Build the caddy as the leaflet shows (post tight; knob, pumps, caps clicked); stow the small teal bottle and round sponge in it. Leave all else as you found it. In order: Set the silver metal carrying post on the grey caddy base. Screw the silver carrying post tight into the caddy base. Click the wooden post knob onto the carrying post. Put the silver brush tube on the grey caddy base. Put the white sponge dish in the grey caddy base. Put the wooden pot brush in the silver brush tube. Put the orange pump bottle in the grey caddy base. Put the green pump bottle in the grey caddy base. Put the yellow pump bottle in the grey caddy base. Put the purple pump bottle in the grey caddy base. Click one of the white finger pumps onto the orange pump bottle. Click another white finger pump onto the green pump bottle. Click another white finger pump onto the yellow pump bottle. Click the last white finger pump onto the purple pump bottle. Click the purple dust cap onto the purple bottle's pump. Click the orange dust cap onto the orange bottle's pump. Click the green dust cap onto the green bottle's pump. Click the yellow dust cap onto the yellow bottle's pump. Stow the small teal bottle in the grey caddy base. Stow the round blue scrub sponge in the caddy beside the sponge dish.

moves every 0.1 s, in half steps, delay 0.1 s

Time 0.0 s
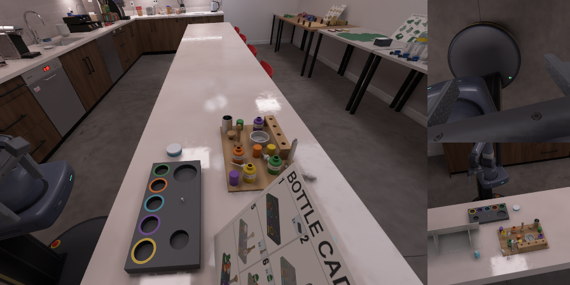C539 R388588318500600500526500403110e318502356

hold
R500496500
R500484500e500484500
R500466500e500466500
R500454500e500456500
R500446500e498456502
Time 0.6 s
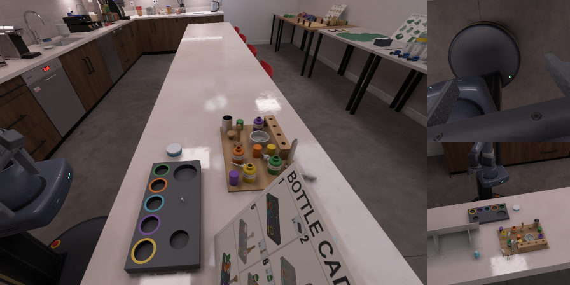C539 R388583318500600500526500403110e318499356

R500450500e498458500
R500456500e500460500
R500462500e502460500
R500460498e502458500
R500462498e502458500
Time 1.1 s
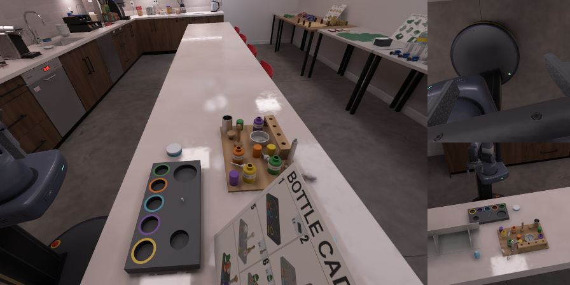C539 R388570318500600500526500403110e318488356

R500462500e502458500
R500470500e504458498
R500486500e504474498
hold
hold
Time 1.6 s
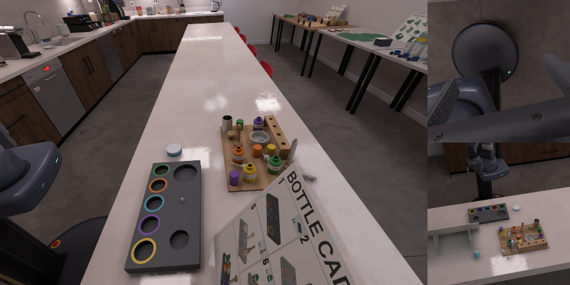C539 R388564318500600500526500403110e319477356

hold
hold
hold
B505501497
B516504491
B530507483
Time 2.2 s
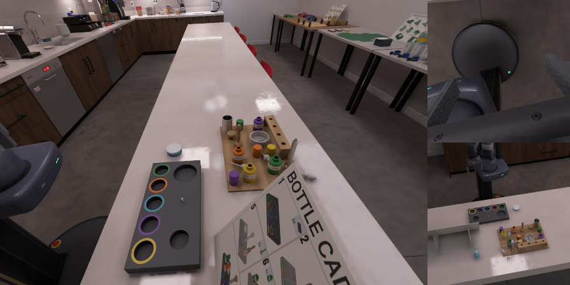C539 R389563318501600500525500403110e319477356

B542509477
B552510472
B558511468
B560512466
B558512467
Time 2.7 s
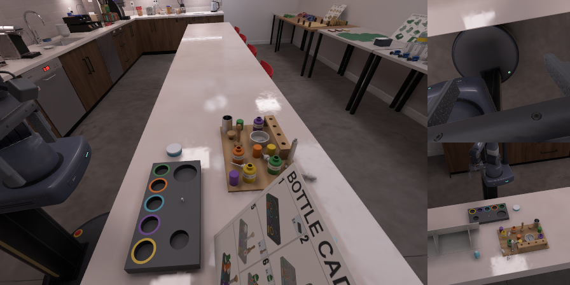C539 R410563322500600500516500401110e341477365

B554511470
B546509474
R498498498 B536507480
B523505487
B509502494
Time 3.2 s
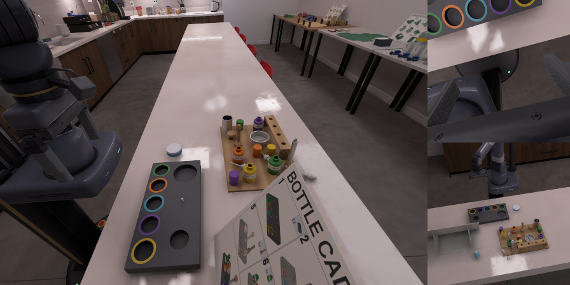C539 R430563323500600500506500400110e368477373

hold
hold
hold
hold
hold
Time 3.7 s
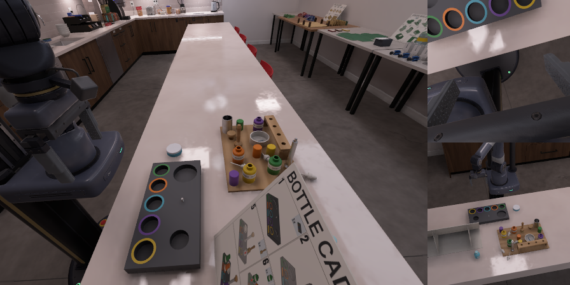C539 R430563323500600500505500400110e370477374

hold
R528504509500500498460
R559510522501500496460
R585516532501500494460
R598518535501500492460
R604518538501498492460
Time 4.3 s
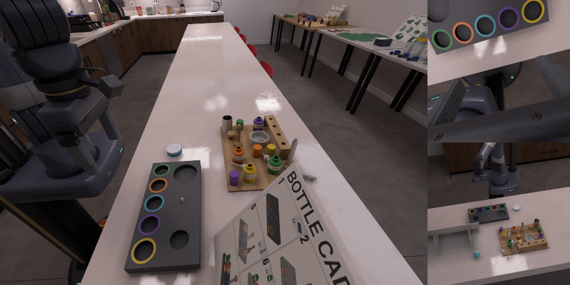C539 R441565327503600500505500400088e374477370

R607518540500498490460
R607518540502500489463
R604518538502500489500
R606518538500498490500
R604518538500498490500
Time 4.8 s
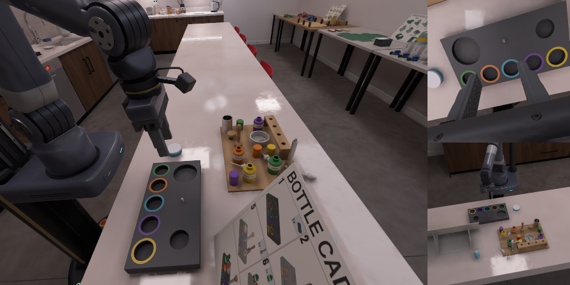C539 R470570337510599501506500400043e392479364

R604518538502500489500
R606518538502500489500
R607518540500500490500
R605518540500500490500
R604516538500498490500
